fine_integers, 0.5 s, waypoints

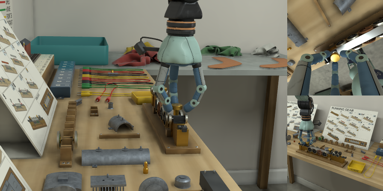R 360 194 83, 0 -1 -100, -72 -70 0, 30, tips 0 -23 146, 20 12 147, -20 11 146. Base. Camera 340 1053 304, 10 -97 -23, -99 -11 3
36002,19441,8296,28900,-12168,115,3024,0,-2310,14639,2016,1183,14688,-1991,1128,14622,0,0,0

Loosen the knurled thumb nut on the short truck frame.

35986,19451,8289,29129,-11615,117,1911,0,-1757,14656,1826,1014,14651,-1325,788,14630,-2,2,0
